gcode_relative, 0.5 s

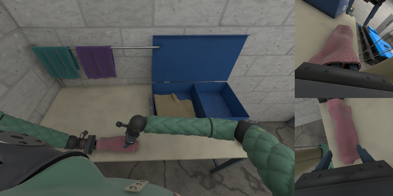R 377 260 114, -15 37 -92, 93 35 -1, 77. L 321 393 33, 36 -88 -31, -87 -44 24, 16. Base. Head 20 49. Camera 133 35 860, 61 22 -76, 34 -94 0

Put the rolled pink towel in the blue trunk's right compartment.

T1 G91 G1 X-18.8 Y39.8 Z-14.4 A-13.7 B-5.7 C1.8 S79.5
T2 G91 G1 X0.0 Y0.0 Z0.0 A0.0 B0.0 C0.0 S13.8
